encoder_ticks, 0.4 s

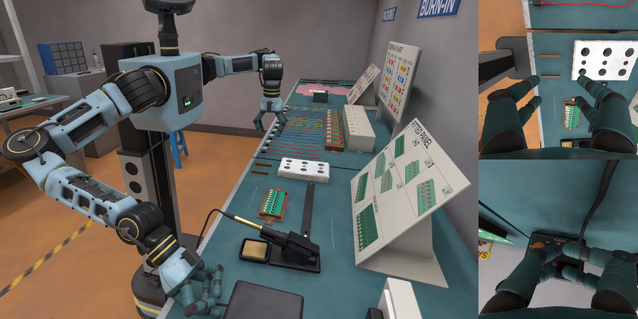R joints 121 126 -140 110 49 -26 -85, 410 -558 43, 75 -18 -64, 6 98 -20, 0, tips 1 0 133, 19 13 106, -19 13 106, -19 -12 106. L joints 95 40 -91 119 -86 90 79, 386 97 169, 0 0 -100, 100 0 0, 54, tips 19 35 131, 19 -35 131, -19 -35 131, -19 35 131. Torso joints 680. Base. Camera 551 -860 523, -26 86 -44, 96 29 -1
3424,3480,459,3301,2608,1751,1076,0,1,0,133,19,13,106,-19,13,106,-19,-12,106,3131,2503,1009,3401,1072,3071,2945,54,19,35,131,19,-35,131,-19,-35,131,-19,35,131,680,0,0,2048

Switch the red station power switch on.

3457,3449,431,3278,2594,1746,1104,0,1,0,132,19,13,106,-19,13,106,-19,-12,106,3130,2502,1009,3398,1072,3071,2943,54,19,35,131,19,-35,131,-19,-35,131,-19,35,131,680,0,0,2048
